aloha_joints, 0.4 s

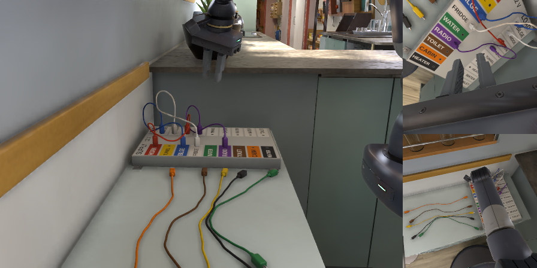R joints 7 28 79 -18 64 -63, 542 -123 240, 12 -29 -95, 87 -42 24, 23. Torso joints 382. Base. Camera 514 871 383, 5 -96 -29, -100 -6 0
[0.128, 0.495, 1.378, -0.309, 1.122, -1.107, 0.21, 0.382, 0.000, 0.000, 0.000]

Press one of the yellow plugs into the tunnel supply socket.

[-0.150, 0.592, 1.486, -0.554, 1.179, -0.817, 0.21, 0.382, 0.000, 0.000, 0.000]
